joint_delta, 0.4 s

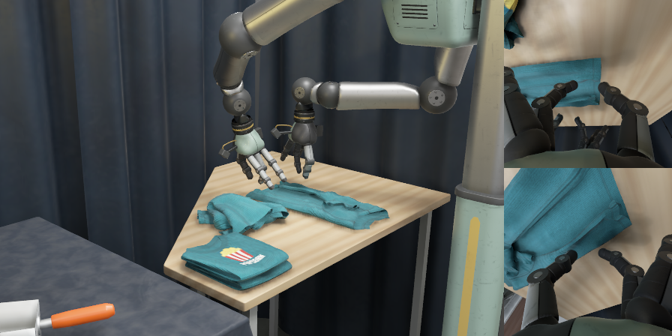R joints 6 -2 -23 86 12 -93 42, 476 -83 821, 0 0 -100, 86 -51 0, 32, tips 0 -26 145, 23 102 129, 0 24 147, -23 102 129. L joints 60 17 -91 59 -57 -5 -65, 545 49 817, -4 -28 -96, 98 -19 1, 31, tips 0 25 145, 23 -103 129, 0 -24 147, -23 -103 129. Torso joints 894. Base. Camera -560 1345 1353, 63 -73 -29, -76 -66 1

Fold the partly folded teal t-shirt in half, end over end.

R566470525396464534455500t500500501i500500500m500500500r500500500 L467530535531531469579501t500501500i500500500m500500500r500500500 B500500500
